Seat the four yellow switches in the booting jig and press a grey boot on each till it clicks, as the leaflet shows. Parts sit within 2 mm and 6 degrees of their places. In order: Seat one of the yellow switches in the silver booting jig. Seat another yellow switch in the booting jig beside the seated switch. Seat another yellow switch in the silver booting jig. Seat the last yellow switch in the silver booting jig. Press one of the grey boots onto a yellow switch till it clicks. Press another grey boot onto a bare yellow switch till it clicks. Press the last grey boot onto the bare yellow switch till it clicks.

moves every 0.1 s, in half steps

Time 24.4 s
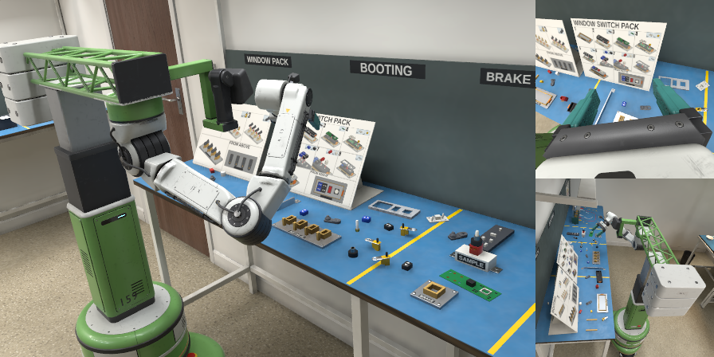C521 R515601605531558575593498463094e475627509

R500500500500500500460
R502500499498502501460
R503502497495502504460
R513510488485506506500
R528522475470514511500
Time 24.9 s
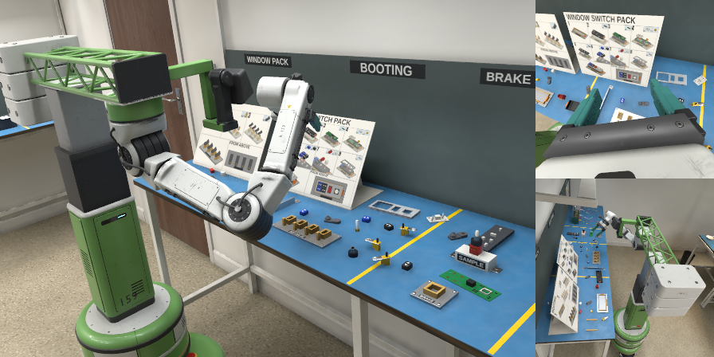C521 R517603603532565569592498460081e476624508

R545532460458520514460
R558540448451526516460
R569548436451530516468
R577552430456534513500e515442508
R581558422466538512500e508470506
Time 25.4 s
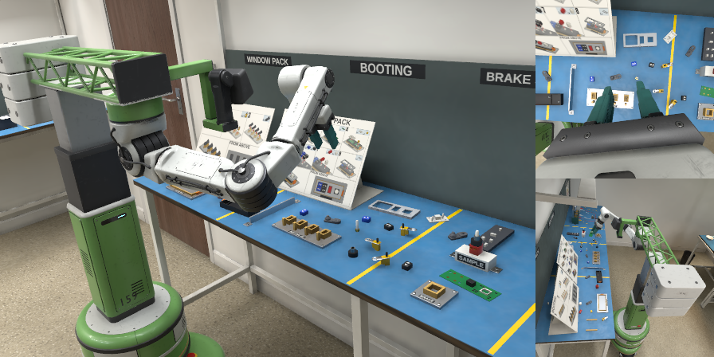C521 R532613590533588533581491442041e481605508

R583560420478540509500e499492498
R581564414489542505500e491510490
R576568411497544505500
R565572408501546504500
R554574407503548503500
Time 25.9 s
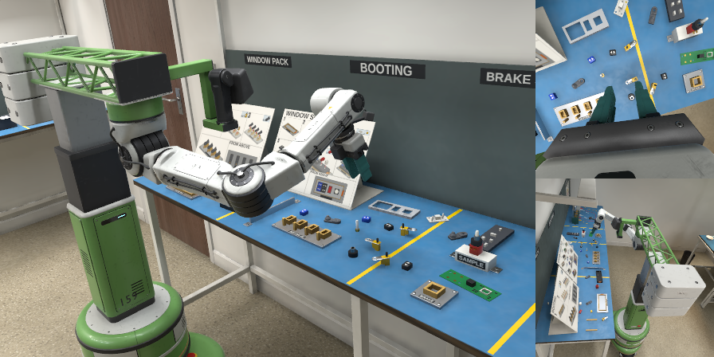C521 R553632565534593509551490414036e479607506

R543576404507548502500
R532578403511548501500
R518580405513544500500e462560476
R508582412513540500500
R501580431508532500500
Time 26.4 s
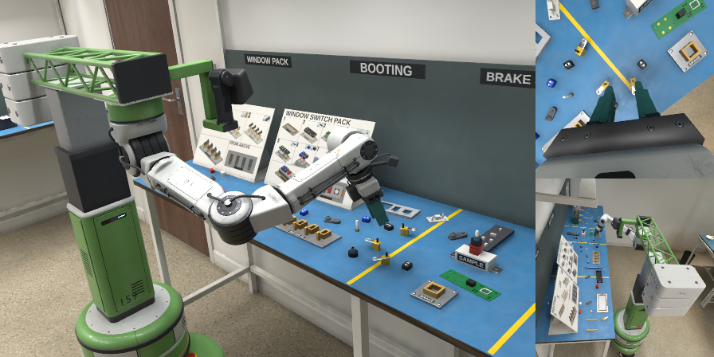C521 R559654541535593505514500401036e470620500

R498570457502524499500
R498552480500514500500
R498530494
R500512500
hold
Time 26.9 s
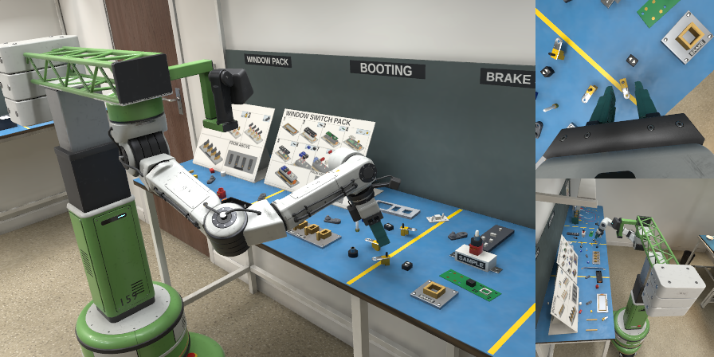C521 R559663537535593502505500400036e466626499

R500500500
hold
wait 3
R503510503500492500500
R504522507500484500500
R505536509500484500500
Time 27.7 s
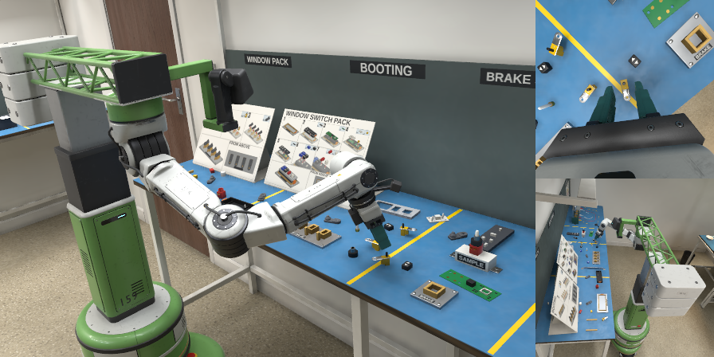C521 R559667538535594505512500401036e466627499

R504540505500488500500
R501544502
R500540500
R498530501
R500520500
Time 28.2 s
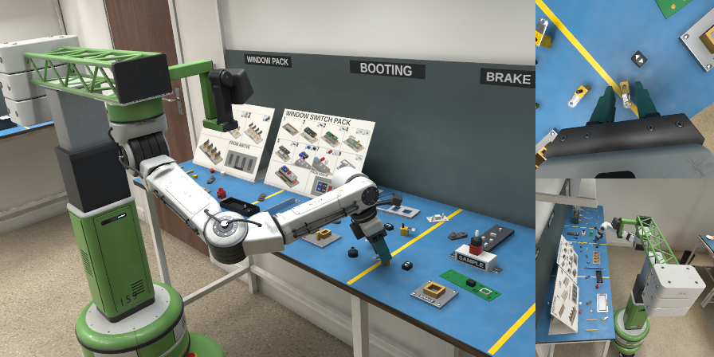C521 R560676538535594506516500401036e465632500

R500510500
hold
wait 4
R498496501
hold
R500498500
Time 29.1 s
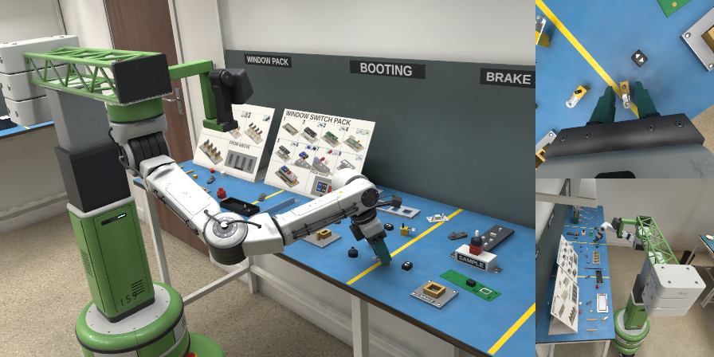C521 R560677538535594506516500401036e465633501

hold
hold
hold
R500500500500500500464
hold
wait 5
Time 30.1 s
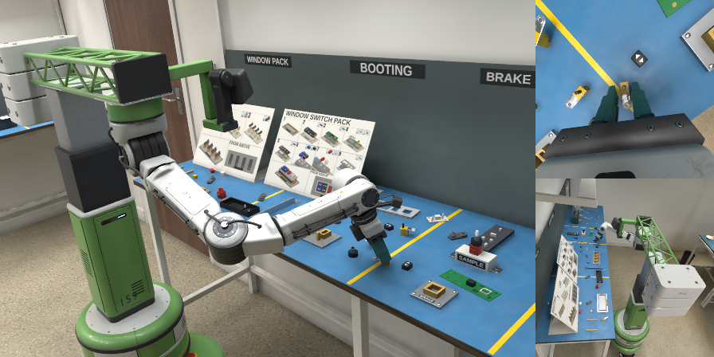C521 R560677538535594506516500401022e465633501

hold
hold
hold
R498494501
R498486501
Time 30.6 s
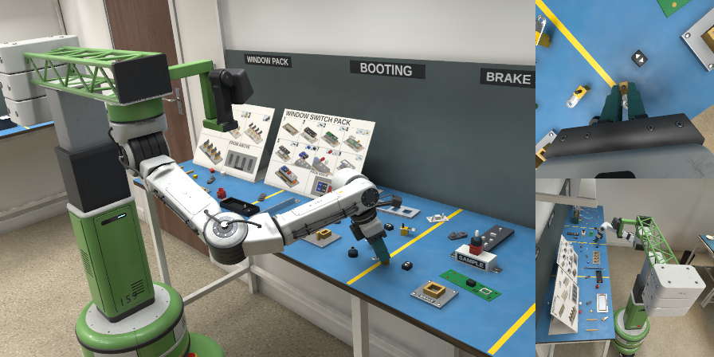C521 R560676538535594506516500401015e465633501

R498462501
R497432503500498500500
R487414518496492501500e513462494
R467412543492484502500
R445432570490478501500
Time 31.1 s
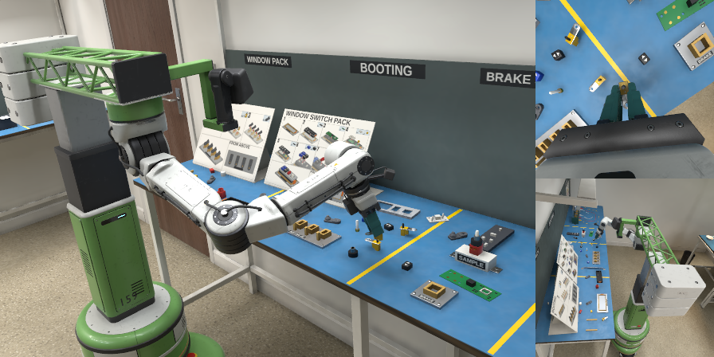C521 R555658544534594505523497403015e467625499

R430462589490472501500
R422486598492466502500
R421496602497464503500
R420498603501462502500e508516514
R420500605505462503500e509524518
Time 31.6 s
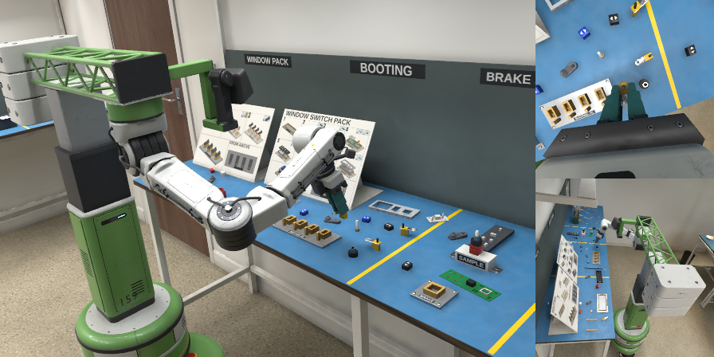C521 R535655570531594511552493415015e469624500

R431508591509468504500
R447526570513474502500
R467534543511482503500
R485526519
R496516507
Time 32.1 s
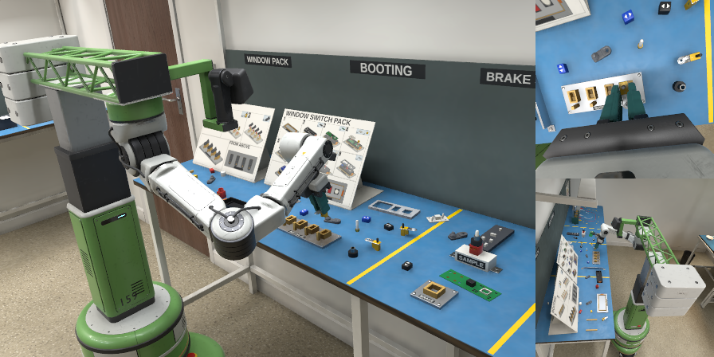C521 R525660583527594523565500424015e468631503

R500510500
R502508499
hold
R500502500
hold
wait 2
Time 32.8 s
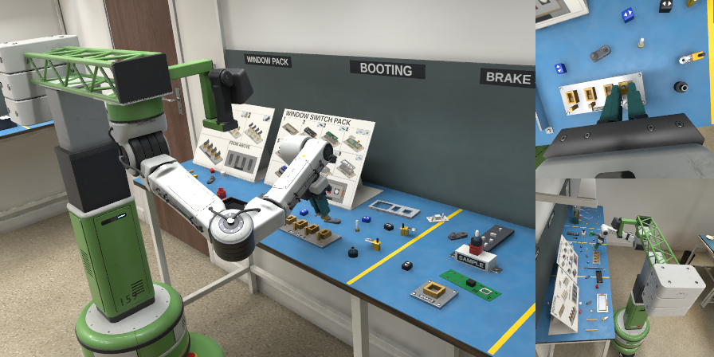C521 R525662583527594523565500424015e467632503

R496508495
R493518490
R495522489
R497520490
R498522494
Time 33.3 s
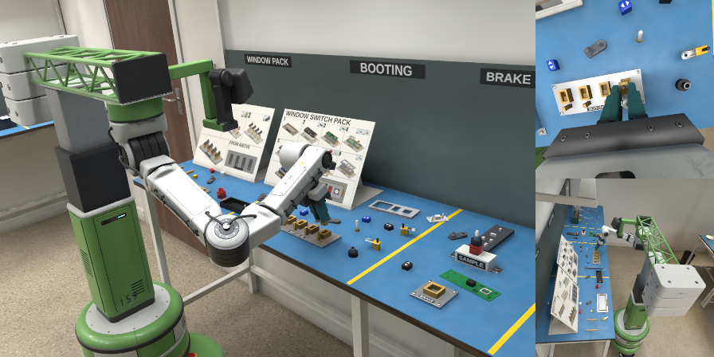C521 R524667580527594523565500424015e464635501

R498522494
R499520496
R499518498
R501516502
R503514503
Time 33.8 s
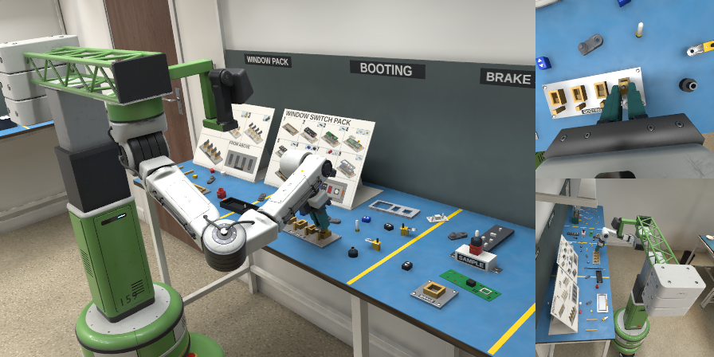C521 R524672580527594523565500424015e462637501

R502514501
R500514500
R500512500
R500508500500500500500
hold
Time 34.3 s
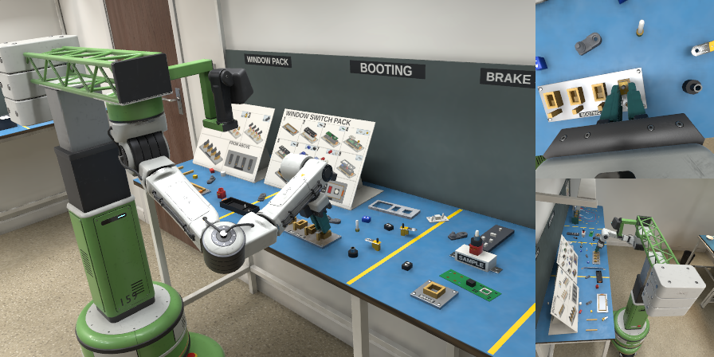C521 R524674580527593523565500424015e461639502

hold
R500500500
hold
hold
hold
R500500500500500500521
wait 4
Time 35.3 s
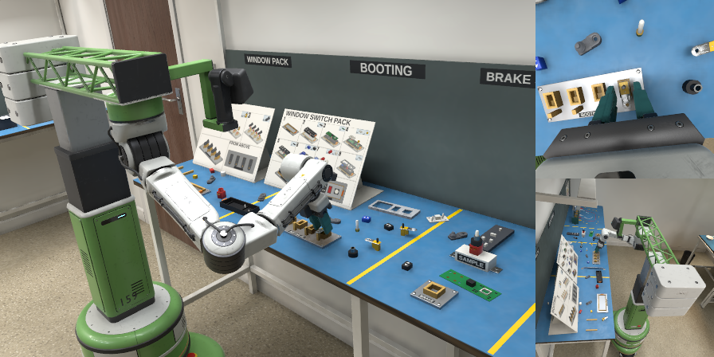C521 R524674580527594523565500424031e461639502

hold
R500496500
R498486501
R500468500500502500500
R503440497499508502500
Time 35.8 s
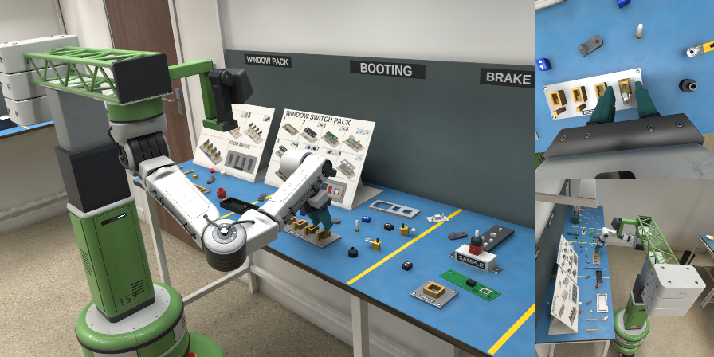C521 R524671580527594523565500424036e462637501

R514424490497522503500
R529434479495540506500
R543460469496556507500
R550482465498562507500
R550494465499564504500
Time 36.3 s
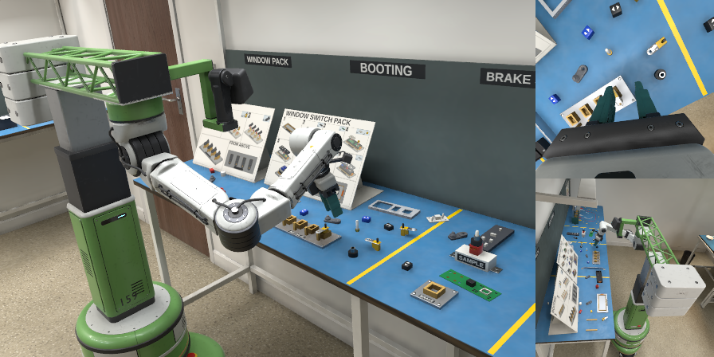C521 R534658573528596508527500404036e471627504

R550498465499564504500e523494520
R548500465501564502500
R546500466502564499500
R546498466501564498500e520472511
R548500465499564496500e522464510
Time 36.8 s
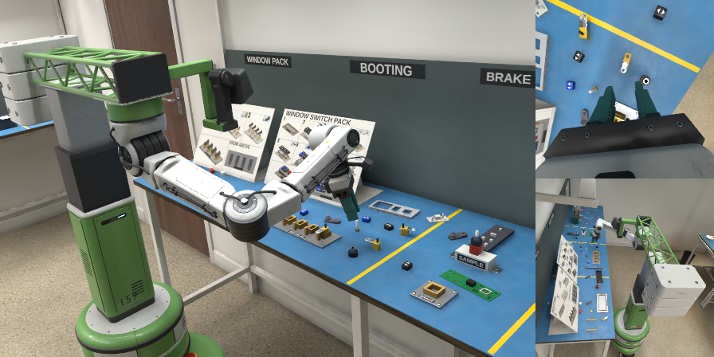C521 R546658564527596493469502405036e476623508

R548502463496564495500e524474518
R546510466494560493500
R539522470494552493500
R527538478494538493500
R513542488494524495500
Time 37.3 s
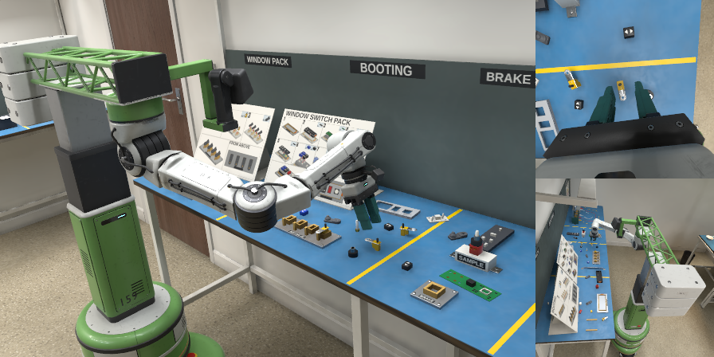C521 R556664556525594476430500428036e482621514

R505532496
R502516499
R500506500500500500500
hold
hold
hold
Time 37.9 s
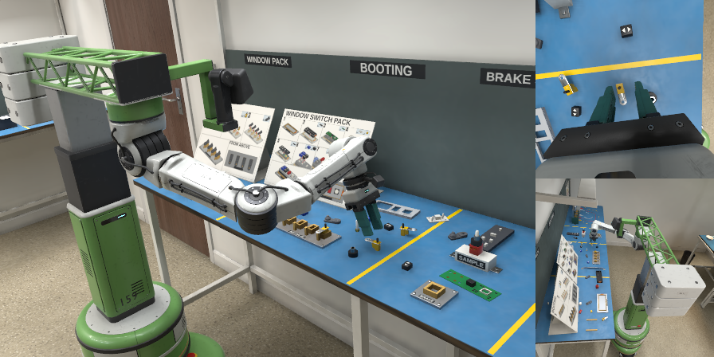C521 R557668556525594475429500430036e482623515

R502502506500496500500
R506506513500492500500
R506512515500492500500
R505516511500494500500
R502522508500496500500
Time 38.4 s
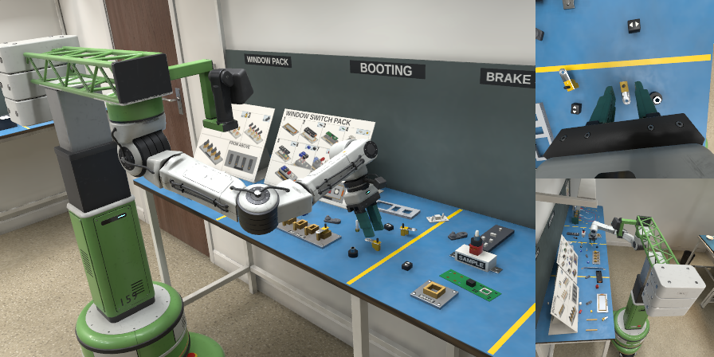C521 R558670559526594476432500426036e483624516

R502526506
R501526502500498500500
R500524500
R499520498
R500516500
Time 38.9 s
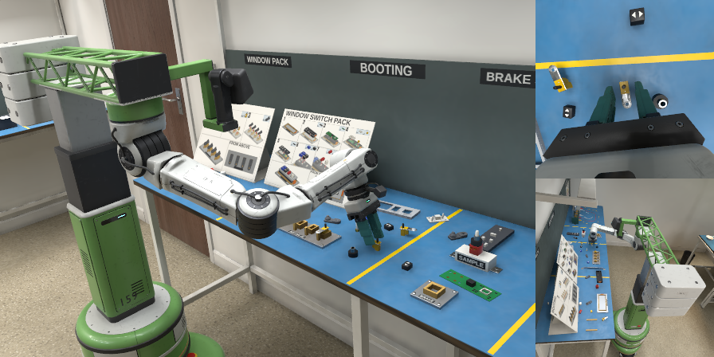C521 R558677559526594476433500426036e482627517

hold
hold
hold
R500498500500500500464
hold
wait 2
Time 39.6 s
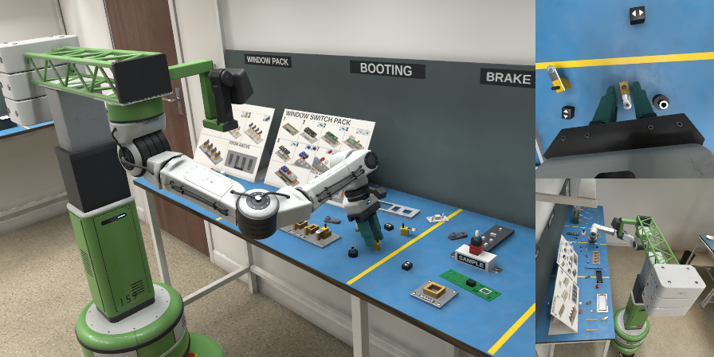C521 R558677559526594476433500426025e482627517

hold
hold
hold
R498492501
R498478501
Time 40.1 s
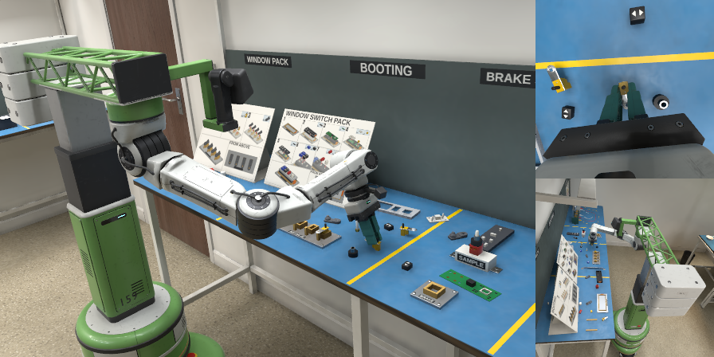C521 R558677559526594476433500426015e482627517

R498448501500496500500
R493422506502488501500
R475414520507472502500
R458426533509456504500e486484473
R443454542507446504500
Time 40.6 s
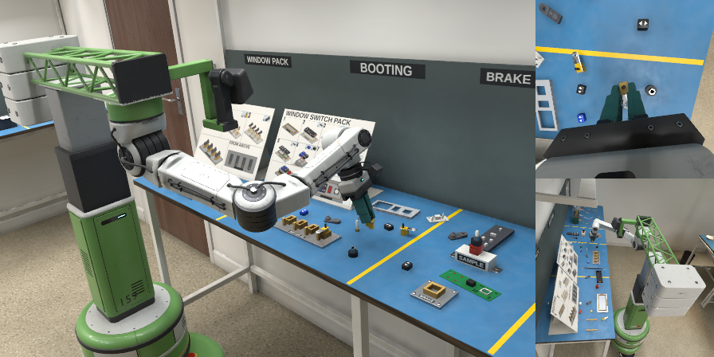C521 R553660563529595485448502414015e481620512

R437480548504442505500
R434496546499440504500
R436500546497438503500
R438502543497438503500
R438500543496438501500
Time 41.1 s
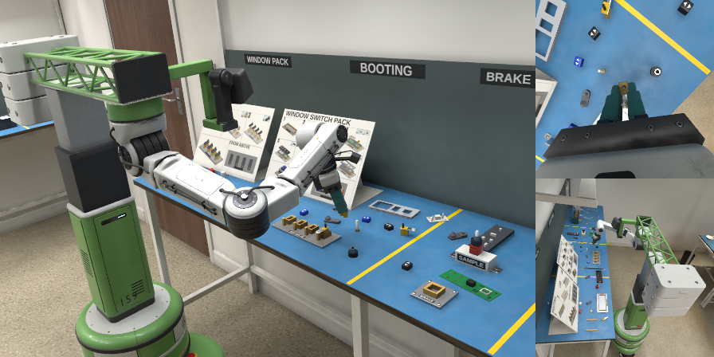C521 R537657575530595501500501400015e476621507

R436500544496438499500
R436500546498440499500e490510493
R434508546501440498500
R438516545505442496500
R452534535507454496500
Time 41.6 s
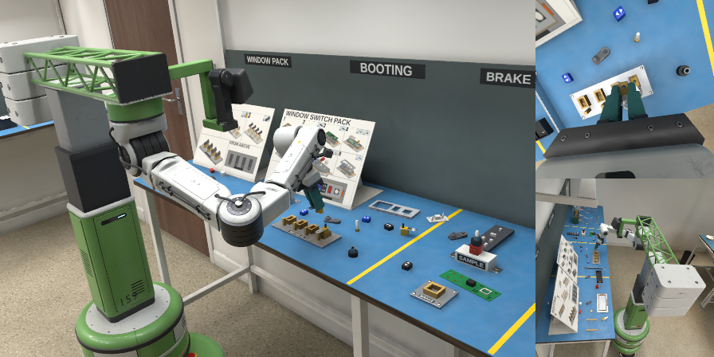C521 R520659586528595516553499415015e472624504

R467548524505466496500
R485542513503482497500
R495526504
R500514500
R500508500
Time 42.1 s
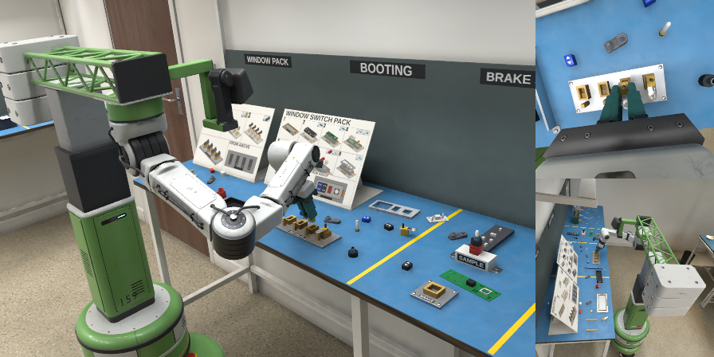C521 R516668590527594523565500424015e468631503

R500504500500500500500
hold
R500500500
hold
hold
R499504498
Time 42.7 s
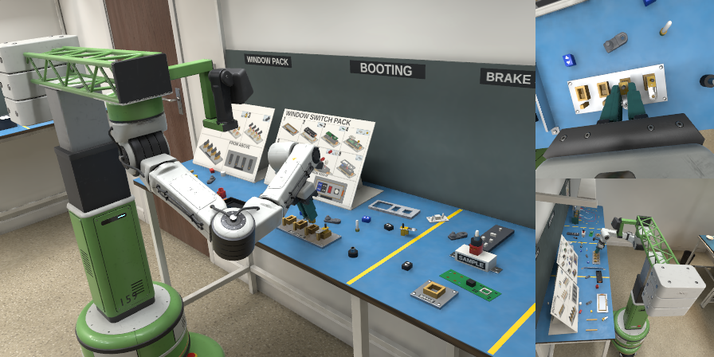C521 R516668590527594523565500424015e468631503

R499510496
R499516496
R500516500
R501516502
R503514503
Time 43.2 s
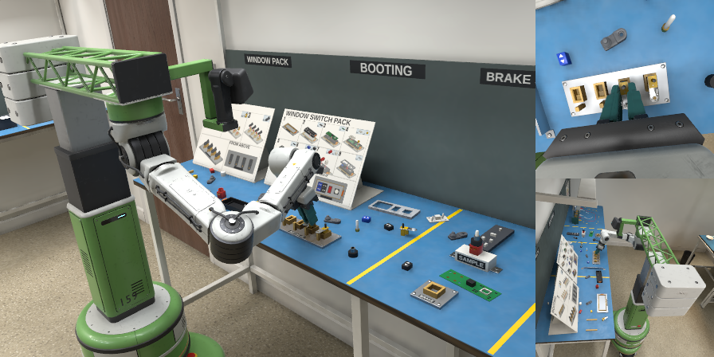C521 R516672589527594523565500424015e466633502

R502514501
R501514502
R500512500
R500506500
hold
R500506500
hold
hold
R500500500500500500500
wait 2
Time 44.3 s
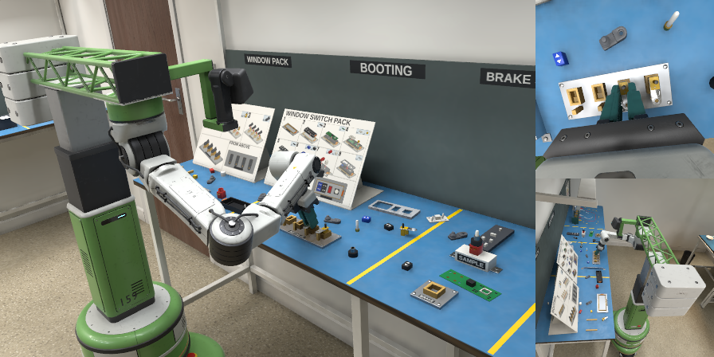C521 R516675590527594523565500424015e466635503

hold
hold
hold
hold
hold
R500500500500500500521
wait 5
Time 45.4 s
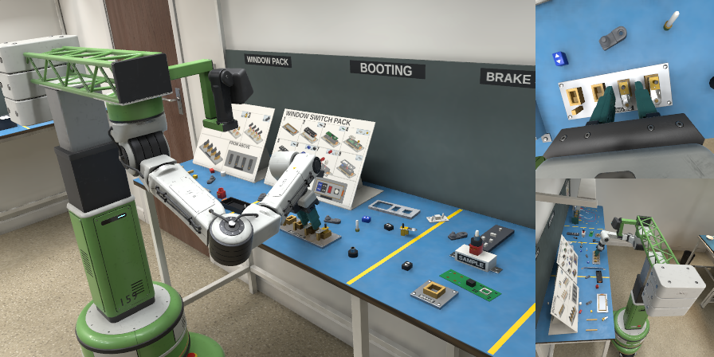C521 R516675590527594523565500424036e466635503

R500496500
R500490500
R500474500
R504444499495494497500
R513422496488486495500
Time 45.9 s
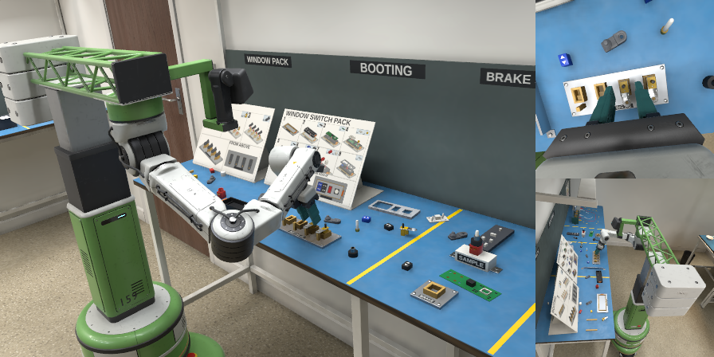C521 R517669589527594522566499425036e468631503

R535424490479472492500
R558442485469460488500
R574466481466450489500
R580484481468446489500
R580494481470444490500
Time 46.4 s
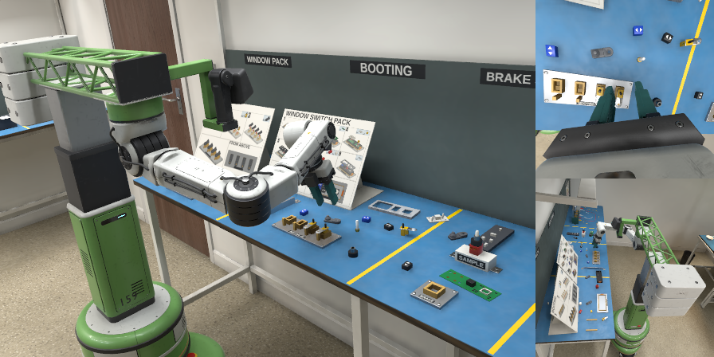C521 R529656586529595510585479452036e479612507

R578498481472444491500
R577500484473442493500e521476523
R576500482474442495500e522478527
R574500483474442495500e523476529
R574498483472442496500e520478527
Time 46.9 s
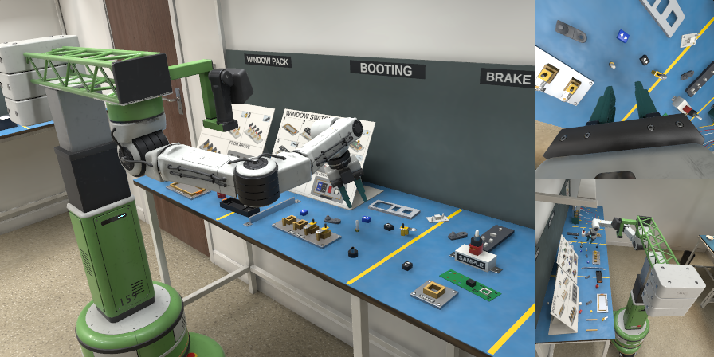C521 R552656581532595502594468512036e485604513

R576498482472442498500
R576498482471442500500
R578502481467444501500
R576506482464446504500
R570518482462452507500
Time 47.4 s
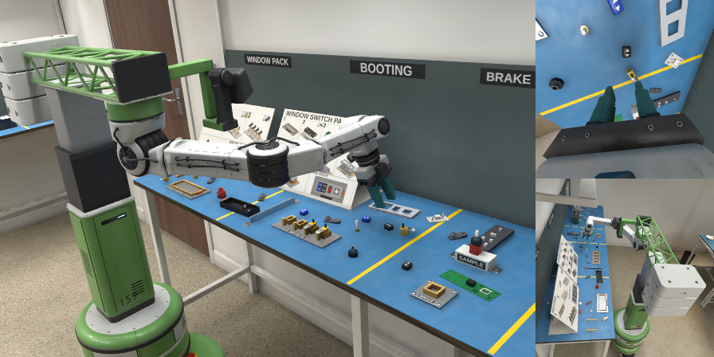C521 R572657576532594492574481564036e492598526

R558530483464458506500
R538542487470470505500
R521548492480480504500
R508538498490490503500
R502520499
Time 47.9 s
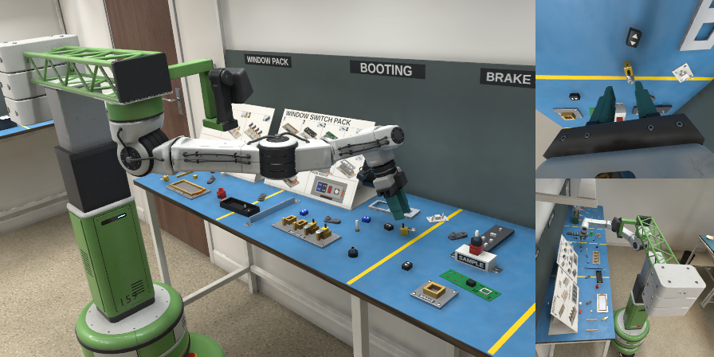C521 R581667573531593479556500583036e497601538

R500508500
hold
hold
hold
R504502505500498500500
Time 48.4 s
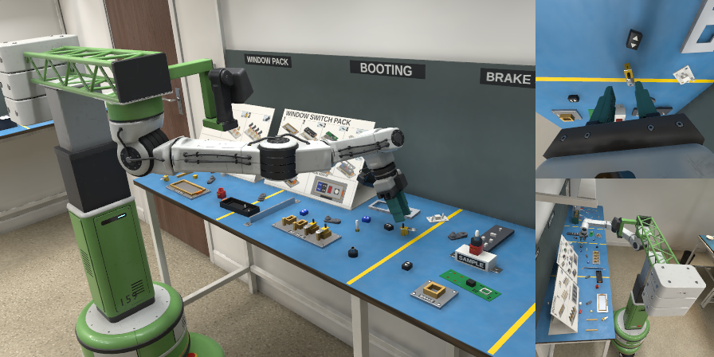C521 R581668573531593479556500583036e497601538

R507506508500496500500
R507512510
R506516507499498498500
R506522505499498498500
R503524503500498500500
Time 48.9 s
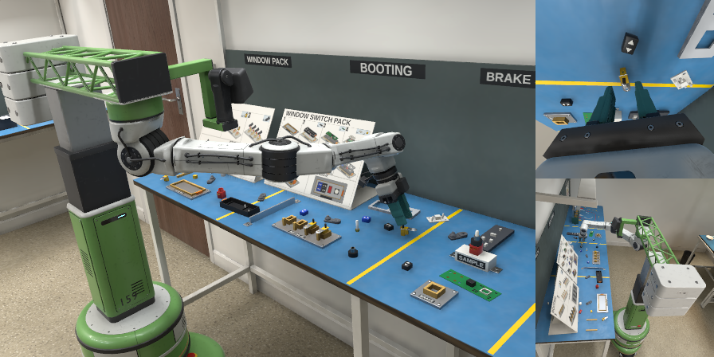C521 R583671575532592479554500584036e497603540

R501526502
R500526500
R500520500
R498514501
hold
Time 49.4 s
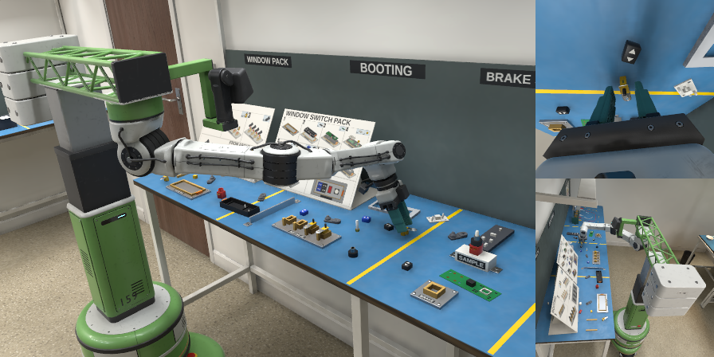C521 R583677575532593480554500584036e498606542

hold
hold
R500498500500500500464
hold
hold
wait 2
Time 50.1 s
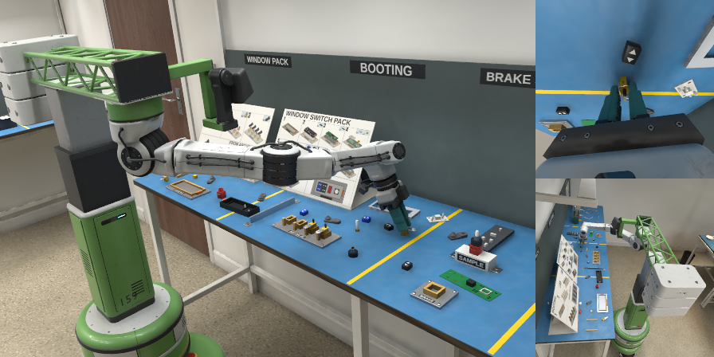C521 R583677575532593480554500584016e497607542

hold
hold
R500492500
R498482501500502500500
R488462503506510500500
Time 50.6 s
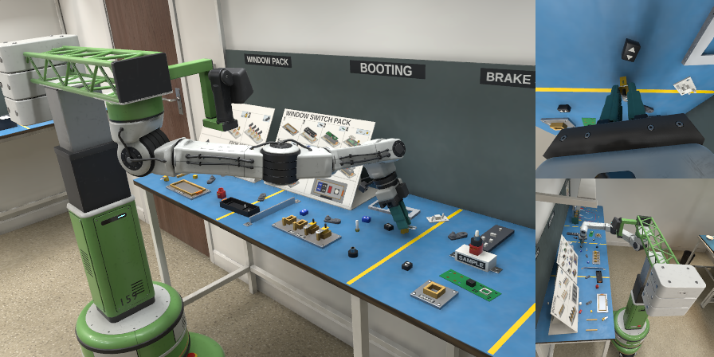C521 R583675575531593480555500584015e498606541

R474448505513522500500
R454442507521536500500
R433448513527544498500e480486439
R418450513529548498500e474492431
R410452514525550501500
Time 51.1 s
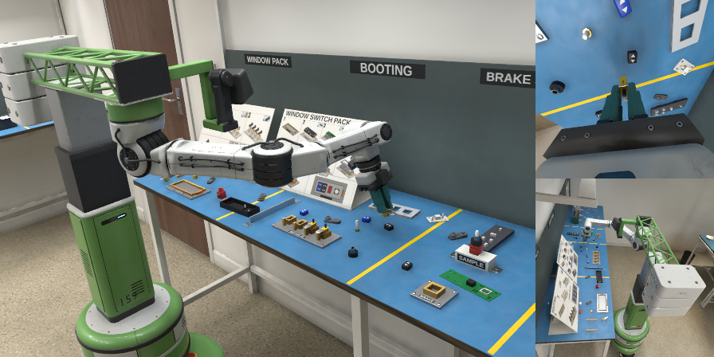C521 R567661578527596489580484558015e493601528

R405452511521552502500
R403456510518554503500
R402456506516554504500
R399460504514554506500
R398462501512554507500
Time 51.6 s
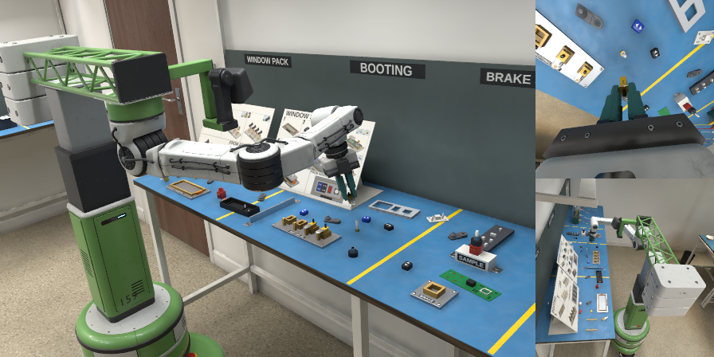C521 R542650580520598492597481511015e487597516

R398466501509554508500
R399472502507556508500
R400478506507556508500e487476483
R406490513503558512500e494468493
R412504521499556517500e506458513
